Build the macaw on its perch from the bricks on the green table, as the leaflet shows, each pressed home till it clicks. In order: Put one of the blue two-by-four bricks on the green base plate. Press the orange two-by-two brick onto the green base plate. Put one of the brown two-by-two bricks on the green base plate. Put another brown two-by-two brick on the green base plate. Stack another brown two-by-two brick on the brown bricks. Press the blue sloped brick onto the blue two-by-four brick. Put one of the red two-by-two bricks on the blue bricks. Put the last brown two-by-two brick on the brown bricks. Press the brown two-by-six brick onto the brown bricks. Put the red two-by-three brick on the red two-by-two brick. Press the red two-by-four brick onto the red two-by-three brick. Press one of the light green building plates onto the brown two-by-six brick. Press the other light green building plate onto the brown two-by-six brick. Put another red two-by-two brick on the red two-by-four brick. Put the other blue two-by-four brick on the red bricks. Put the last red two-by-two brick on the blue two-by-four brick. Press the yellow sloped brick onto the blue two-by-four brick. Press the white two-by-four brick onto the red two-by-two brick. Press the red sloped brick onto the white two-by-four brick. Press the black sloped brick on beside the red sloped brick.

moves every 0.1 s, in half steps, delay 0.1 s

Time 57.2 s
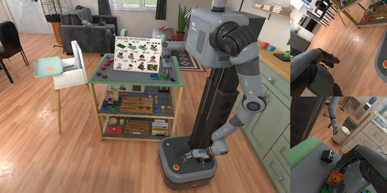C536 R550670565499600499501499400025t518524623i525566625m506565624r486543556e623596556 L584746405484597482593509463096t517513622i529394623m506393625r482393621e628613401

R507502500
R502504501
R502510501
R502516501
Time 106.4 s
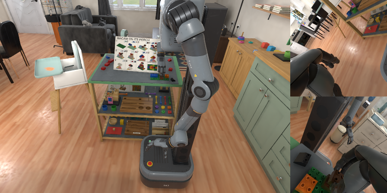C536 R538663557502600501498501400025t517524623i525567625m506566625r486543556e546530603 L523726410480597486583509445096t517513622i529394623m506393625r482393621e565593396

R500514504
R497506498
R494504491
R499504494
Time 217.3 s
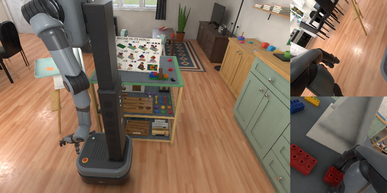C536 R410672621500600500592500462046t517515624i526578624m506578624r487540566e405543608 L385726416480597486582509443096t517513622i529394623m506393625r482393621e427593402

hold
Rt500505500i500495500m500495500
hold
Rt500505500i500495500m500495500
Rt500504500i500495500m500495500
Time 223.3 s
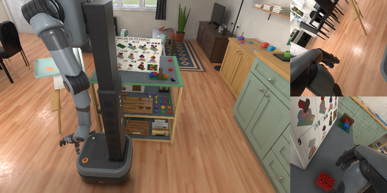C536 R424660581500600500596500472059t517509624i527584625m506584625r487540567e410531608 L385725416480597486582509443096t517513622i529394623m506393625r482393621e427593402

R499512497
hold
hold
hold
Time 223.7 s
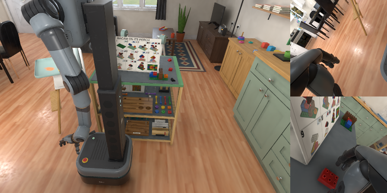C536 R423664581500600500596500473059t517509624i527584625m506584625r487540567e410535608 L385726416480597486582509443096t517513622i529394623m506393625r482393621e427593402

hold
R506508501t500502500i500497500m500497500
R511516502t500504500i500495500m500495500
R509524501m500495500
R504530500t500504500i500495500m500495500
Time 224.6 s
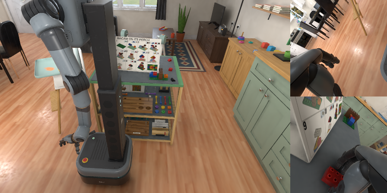C536 R425671581500600500596500473044t517515624i526576625m506575625r487540567e412542607 L385726416480597487582509443096t517513622i529394623m506393625r482393621e427593402

Rt500505500i499495500m500495500
Rt500505500i499494500m500495500
Rt500506500i499494500m500495500
Rt500506500i499494500m500495500
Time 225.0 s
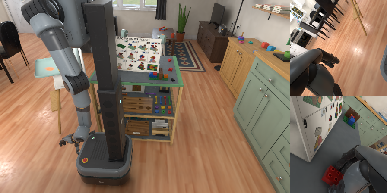C536 R425672581500600500596500473032t517520624i526569625m506569625r487540567e412543607 L385726416480597486582509443096t517513622i529394623m506393625r482393621e427593402

Rt500502500i500499500m500499500
Rt501513497i500494498m500495498r500500499
Rt502524493i499488496m500490495r500500497
R500498500t503532488i499484494m500485493
R500488500t503531489m500486494r500500497
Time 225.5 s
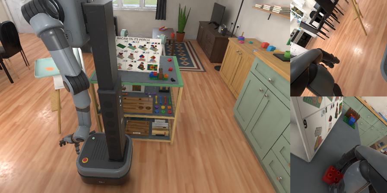C536 R425672581500600500596500473026t517523624i525566625m506566624r487540565e412542607 L385726416480597486582509443096t517513622i529394623m506393625r482393621e427593402

R501472503t503531489i499483494m500484494r500500497
R506448509r500500497
R515426517498504499500r500500497
R528416531498516499500
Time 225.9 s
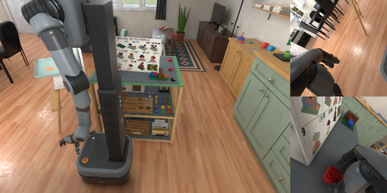C536 R426666582500600501596500473025t517524623i525566624m506566624r487540561e411536608 L385726416480597486582509443096t517513622i529394623m506393625r482393621e427593402

R542416543498526499500r500501497
R553426540499532502500
R559438530499536502500
R565456513500538500500r500501499
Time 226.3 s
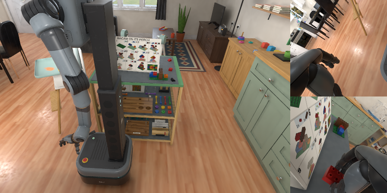C536 R434648589501600500590499457025t517524624i525566624m506566624r487541558e407515607 L385726416480597486582509443096t517513622i529394623m506393625r482393621e427593402

R574468499500540500500
R578482485499540502500
R580490477500540500500
R581496468500544500500
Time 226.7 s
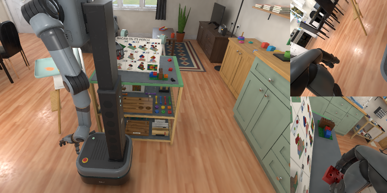C536 R448641590500600499574499433025t517524624i525566624m506566624r487542557e406509605 L385726416480597487582509443096t517513622i529394623m506393625r482393621e427593402

R585500466502546501500
R589502464502550501500
R591502465501550498500
R594502467501550498500
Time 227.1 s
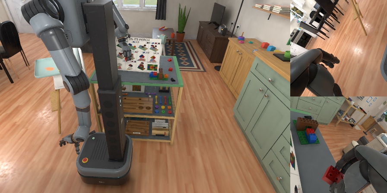C536 R467640582500600500547500412025t517524624i525566624m506566624r487542557e412514606 L385726416480597487582509443096t517513622i529394623m506393625r482393621e427593402

R597502469500548500500
R602502469500546500500
R604504471500542500500
R608508471501534498500e574562473
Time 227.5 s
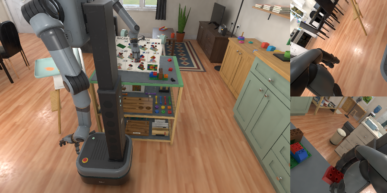C536 R488641576500600499513499401025t517524624i525566624m506566624r487542557e425525605 L385726416480597486582509443096t517513622i529394623m506393625r482393621e427593402

R611512473501524498500
R605526479502514501500
R599536482
R580540486501500498500
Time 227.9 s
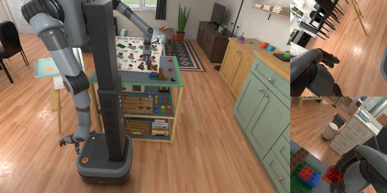C536 R511644570500600500493500400025t517524624i525566624m506566624r487542557e443539597 L385726416480597487582509443096t517513622i529394623m506393625r482393621e427593401

R561536493
R537526497
R520516498t505531489r500501499
R509508501
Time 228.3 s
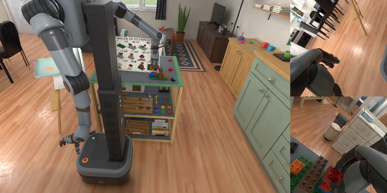C536 R525652568499600499493499400025t517524624i525566624m506566624r487542557e454550585 L385726416480597487582509443096t517513622i529394623m506393625r482393621e427593402

hold
hold
hold
R492502497503496499500
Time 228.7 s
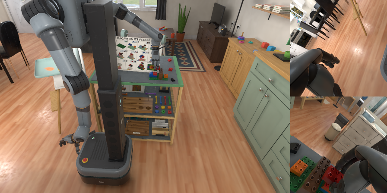C536 R526653568500600500493500400025t518524624i525566624m506566624r486543556e455551584 L385726416480597486582509443096t517513622i529394623m506393625r482393621e427593402

R485504493503492499500
R487506494
R493510496500496500500
R498516499
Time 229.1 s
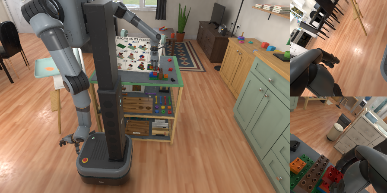C536 R524654567500600501497501400025t518524624i525566624m506566624r486543556e453550586 L385726416480597486582509443096t517513622i529394623m506393625r482393621e427593402

R500522500
R501520498
R503518499
R505514503t502531489i499483495
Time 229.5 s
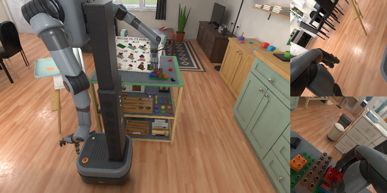C536 R524658567500600501497501400025t518524624i525566624m506566624r486543556e454553584 L385726416480597487582509443096t517513622i529394623m506393625r482393621e427593402

R505510503
R504504505
hold
R501504498
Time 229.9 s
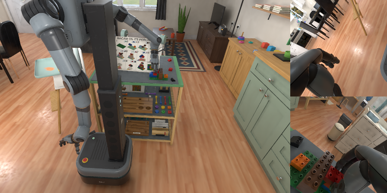C536 R524660567500600501497501400025t517524624i525566625m506566625r486543556e455555582 L385726416480597487582509443096t517513622i529394623m506393625r482393621e427593402

R501506494
R499504490
R499502490
hold
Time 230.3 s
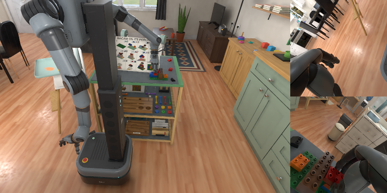C536 R524660567500600501498501400025t517523624i525565625m506565624r486543556e455555582 L385726416480597486582509443096t517513622i529394623m506393625r482393621e427593402

hold
R500504500
R499508502
R499514502
